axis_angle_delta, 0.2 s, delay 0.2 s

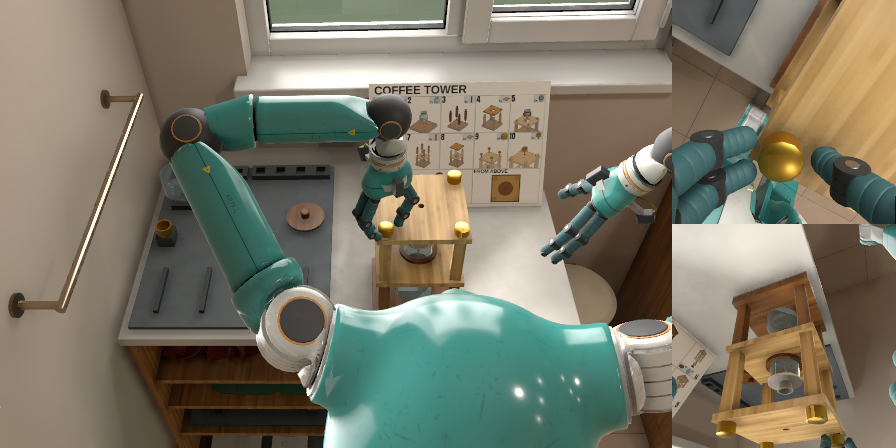R 328 -171 1133, 14 53 -84, -97 24 0, 126, tips 0 -75 146, 12 74 147, -12 74 147. L 321 125 1108, -3 -1 -100, 55 -83 -1, 32, tips 0 25 145, 12 -24 146, -12 -24 147. Base. Camera -471 95 1971, 67 10 -74, 11 -99 -4

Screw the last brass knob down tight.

left position: 0.1 0.2 0.0; rotation: 0.00 0.00 1.00 55.7; gripper: 3.3; thumb: 0.0 -0.1 0.0; index: 0.0 0.0 0.0; middle: 0.0 0.0 0.0
base: 0.0 0.0 0.0
